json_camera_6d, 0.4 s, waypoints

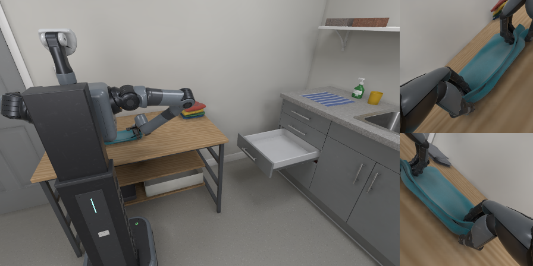R -442 24 1450, -6 79 61, -51 -55 66, 20, tips 17 28 124, 25 66 125, 6 64 125, -14 61 121. L -657 59 1391, 2 78 62, 2 62 -78, 21, tips 17 -26 124, 25 -64 126, 6 -65 125, -14 -62 121. Base. Camera 1515, -1 -88 -48
{"right": {"position": [-0.442, 0.024, 1.450], "rotation": [-0.861, 0.265, -0.435, -0.505, -0.550, 0.665], "gripper": 0.020, "thumb": [0.017, 0.028, 0.124], "index": [0.025, 0.066, 0.125], "middle": [0.006, 0.064, 0.125], "ring": [-0.014, 0.061, 0.121]}, "left": {"position": [-0.657, 0.059, 1.391], "rotation": [1.000, -0.026, 0.003, 0.019, 0.620, -0.785], "gripper": 0.021, "thumb": [0.017, -0.026, 0.124], "index": [0.025, -0.064, 0.126], "middle": [0.006, -0.065, 0.125], "ring": [-0.014, -0.062, 0.121]}, "base": [0.000, 0.000, 0.000]}

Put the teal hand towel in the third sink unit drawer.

{"right": {"position": [-0.441, 0.025, 1.453], "rotation": [-0.862, 0.264, -0.434, -0.504, -0.543, 0.671], "gripper": 0.000, "thumb": [0.017, 0.038, 0.124], "index": [0.024, 0.058, 0.125], "middle": [0.006, 0.063, 0.124], "ring": [-0.013, 0.053, 0.121]}, "left": {"position": [-0.658, 0.062, 1.394], "rotation": [1.000, -0.026, 0.006, 0.020, 0.612, -0.791], "gripper": 0.001, "thumb": [0.017, -0.031, 0.124], "index": [0.024, -0.059, 0.125], "middle": [0.006, -0.059, 0.125], "ring": [-0.013, -0.052, 0.121]}, "base": [0.000, 0.000, 0.000]}
